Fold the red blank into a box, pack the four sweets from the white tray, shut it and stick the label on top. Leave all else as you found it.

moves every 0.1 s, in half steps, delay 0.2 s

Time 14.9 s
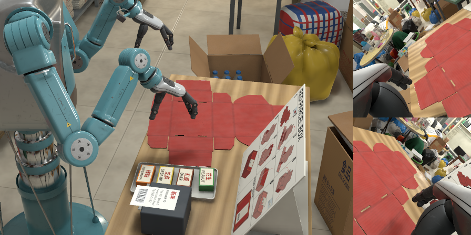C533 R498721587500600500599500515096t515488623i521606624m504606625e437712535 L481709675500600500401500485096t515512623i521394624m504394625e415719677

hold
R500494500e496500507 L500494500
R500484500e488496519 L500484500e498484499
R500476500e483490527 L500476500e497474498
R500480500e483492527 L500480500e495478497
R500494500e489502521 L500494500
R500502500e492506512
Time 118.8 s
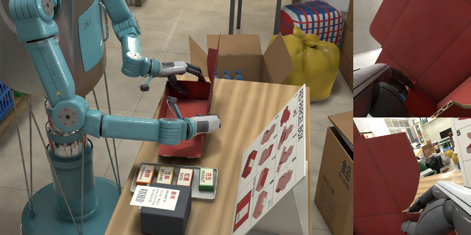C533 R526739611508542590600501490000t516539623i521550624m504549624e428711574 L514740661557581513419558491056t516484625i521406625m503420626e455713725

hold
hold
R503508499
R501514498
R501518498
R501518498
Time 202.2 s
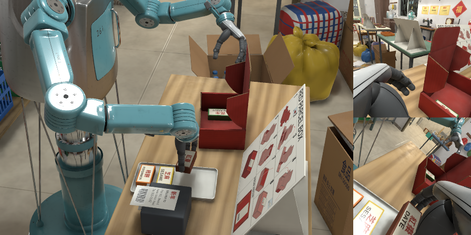C533 R508732555500600499534501594075t515502624i521592626m504592625e435670518 L544716667465571438413500549068t515495624i521412625m504412625e475702733

R512486552503554499500
R512486552503554499500t502513501i499493501
R514486556502554501500
R515486559500552500500
R514488564500554500500
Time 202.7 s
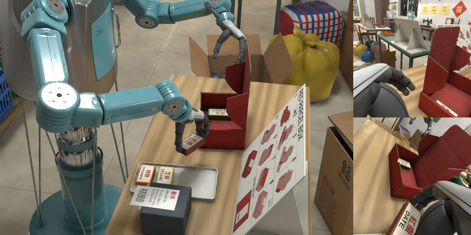C533 R512728569500600499574501567075t516502625i521592626m504593625e434670518 L544716667465571438413500549068t515495624i521412625m504412625e475702733

R515490569501554498500
R518492583501552498500t499512500
R518494594501548498500e569558567
R517494603500540500500
R519498604500534500500
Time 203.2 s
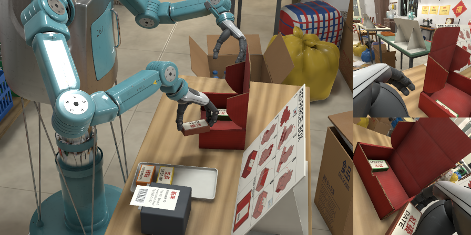C533 R516725588500600500597500526075t516502625i521593626m504593625e445683529 L544716667465571438413500549068t515495624i521412625m504412625e475702733

R523502602500530500500
R529504596498526499500
R543504577498518499500
R559506556500508500500
R568508539
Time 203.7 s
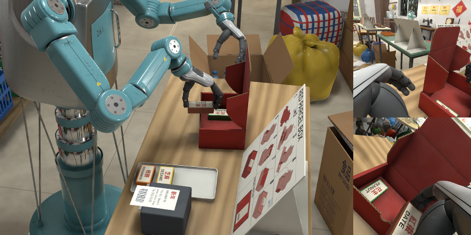C533 R522726614500600500600500497075t515502625i521593626m504593625e463693555 L544716667465571438413500549068t515495624i521412625m504412625e475702733

R568508527501500498500e535482541
R544504514
R517500504
hold
hold
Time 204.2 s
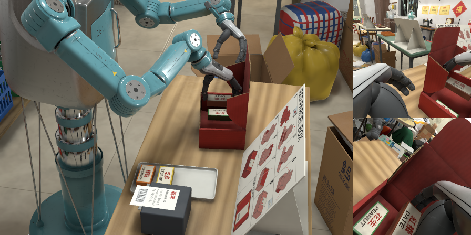C533 R536727622500600500600500494075t515502625i521593626m504593625e470690564 L545716667465571438413500549068t515495624i521412625m504412625e475702733

R503526499
R506552499
R504564498
R503560499
R500556500
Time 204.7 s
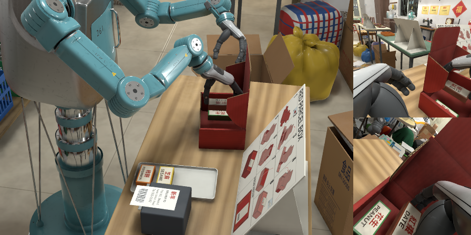C533 R537734622500600500600500495075t515502625i521593626m504593625e468693565 L544716667465571438413500549068t515495624i521412625m504412625e475702733

R499548502
R500538504
R501526506
R501514503t499512500i501492500m501495500
hold
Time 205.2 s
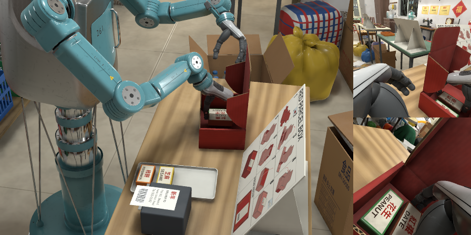C533 R537747623500600500600500495075t515502625i521593626m504593625e465697567 L544716667465571438413500549068t515495624i521412625m504412625e475702733

hold
hold
Rt500510500i499495500m500497500
Rt500503500i500498500m500499500
Rt500499500i500501500m500501500
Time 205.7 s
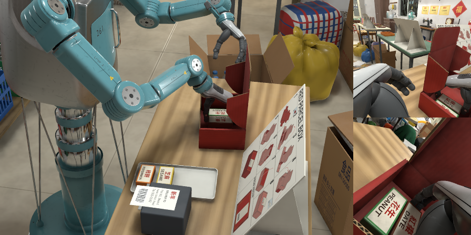C533 R537748623500600500600500495076t514502624i522592625m505593625e465697568 L544716667465571438413500549068t515495624i521412625m504412625e475702733

Rt500499500i500501500m500501500
Rt500498500i500502500m500502500
Rt500498500i500502500m500503500
Rt500495500i500505500m500505500
Rt501496500
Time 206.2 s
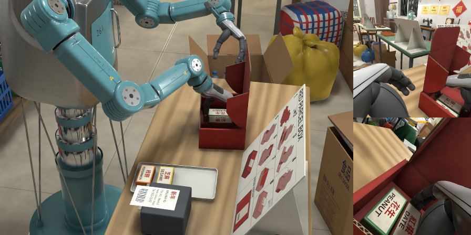C533 R537748623500600500600500495080t514499624i522594625m505595625e465697567 L544716667465571438413500549068t515495624i521412625m504412625e475702733

hold
hold
R500494500i499500500
R500468500e513488491
R500438500e517478487
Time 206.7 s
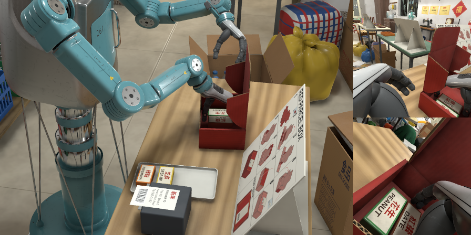C533 R537747623500600500600500495089t515495624i522599625m505599625e465697567 L544716667465571438413500549068t515495624i521412625m504412625e475702733

R497422498e517476487
R489424495e514480485
R459446486
R430468472t500498500i500502500m500502500
R418484450499494502500
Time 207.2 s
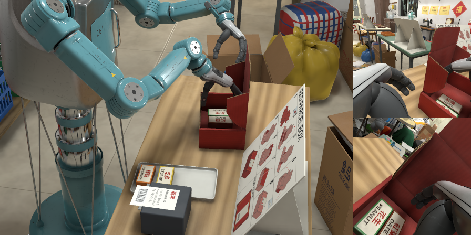C533 R532730621500600500600500495090t515495624i521599625m505599625e468692562 L545716667465571438413500549068t515495624i521412625m504412625e475702733

R425494428499488502500
R447500405499478502500e434476392
R469502385499468502500e428452383
R479500380499462502500e423438387
R480502386501458503500e423430401
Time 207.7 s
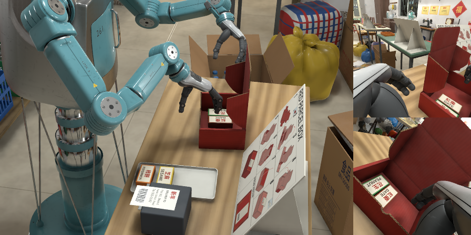C533 R518728601500600500599500510093t515493624i521601625m504601625e452689538 L545716667465571438413500549068t515495624i521412625m504412625e475702733

R479500403502452501500
R475500420502448501500
R471500437500448500500
R474500448500448500500
R474500455500448500500
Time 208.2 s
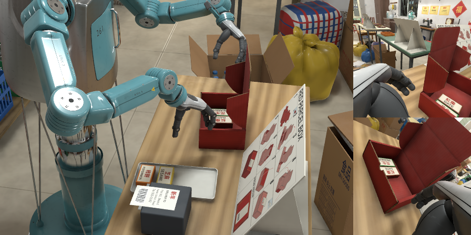C533 R511728575500600500583500556093t515493624i521601625m504601625e435672519 L544716667465571438413500549068t515495624i521412625m504412625e475702733

R474500459500446500500
R471500463500446500500
R471500463499446502500
R471500463499446502500
R471502463502446501500
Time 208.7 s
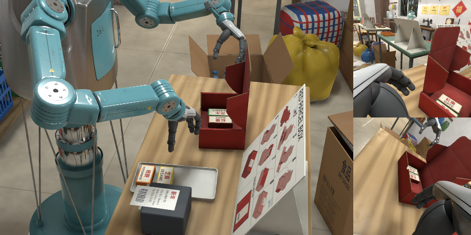C533 R503728565500600499547501588093t515493624i521601625m504601625e431665515 L544716667465571438413500549068t515495624i521412625m504412625e475702733

R468512461502448501500
R464524456500454500500
R465540454500470500500
R469550459
R480536475
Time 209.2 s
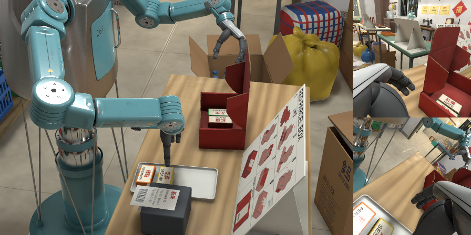C533 R496733555500600501513499599093t515493624i521601625m504601625e429666515 L544716667465571438413500549068t515495624i521412625m504412625e475702733

R494514491497500501500
hold
hold
hold
hold
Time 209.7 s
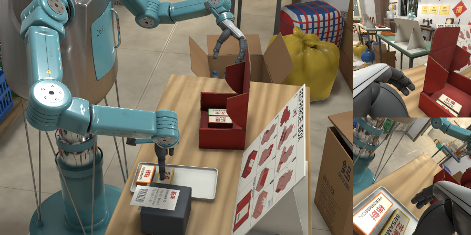C533 R493737551500600500512500599093t515493624i521601625m504601625e428667515 L544716667465571438413500549068t515495624i521412625m504412625e475702733

R499522502500498500500
R498542499500496500500
R498550499
R501542498
R500526500
R500510500
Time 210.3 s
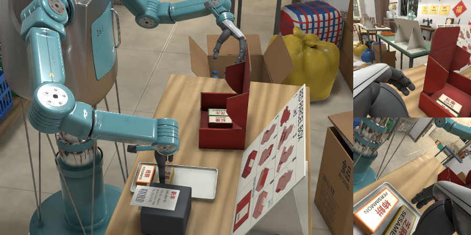C533 R493746551500600500510500599093t515493624i521601625m504601625e430671517 L544716667465571438413500549068t515495624i521412625m504412625e475702733

hold
Rt500504500i500497500m500497500
Rt500510500i500491500m500491500
Rt500508501i500493501m500498501
Rt500506501m500498501
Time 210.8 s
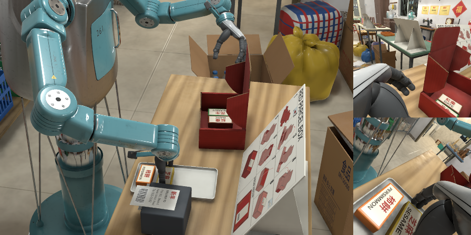C533 R493748551500600500510500599085t515497624i521596625m505597625e430672517 L544716667465571438413500549068t515495624i521412625m504412625e475702733

Rt500510501i500494501m500496500
Rt501514500i500491500m500493499
Ri500491500
hold
hold
hold
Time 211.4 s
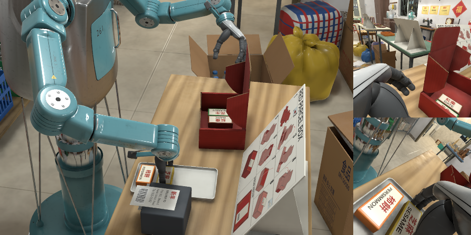C533 R493748551500600500510500599076t515502625i521593626m505593625e430672517 L544716667465571438413500549068t515495624i521412625m504412625e475702733

R500468500
R500438500
R500426500e489460484
R501428503502502501500
R510432511502512501500
R517440522500526500500
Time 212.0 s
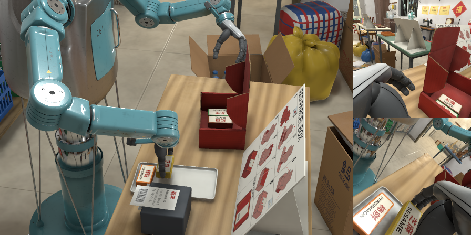C533 R493734552500600500511500599076t515502625i521593626m505593625e428665514 L544716667465571438413500549068t515495624i521412625m504412625e475702733

R526460533500540500500
R533480542500550500500
R536494547500554500500
R537498550500556500500
R537498550501556498500
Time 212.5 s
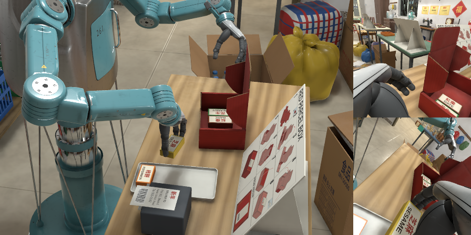C533 R500725561499600499546501589076t515502625i521593626m505593625e427662513 L544716667465571438413500549068t515495624i521412625m504412625e475702733

R535498549501554498500
R534500550503554499500
R535500553501556498500
R534500558500556500500
R535500565500556500500
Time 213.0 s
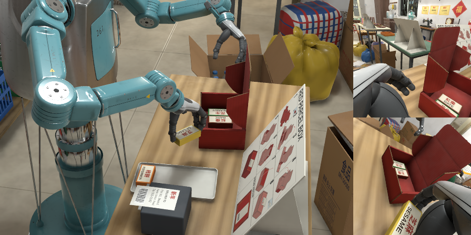C533 R510725576500600500586501552076t515502625i521593626m505593625e433668517 L544716667465571438413500549068t515495624i521412625m504412625e475702733

R533500578501556498500e568558553
R531500589501554498500
R531500596498550499500
R533504597498544499500t499512500m500497500
R546506581500530500500 L500500500
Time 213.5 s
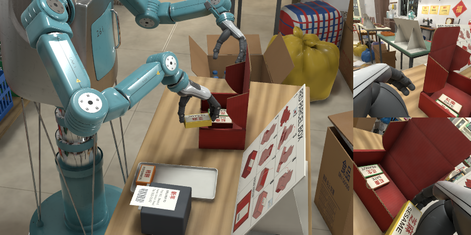C533 R518725595500600500599500510076t515502625i521593626m505593625e451683533 L544716667465571438413500549068t515495624i521412625m504412625e476702733

R558508561500516500500
R569508541
R569508530e544490547
R545506515500500500500
R518502505
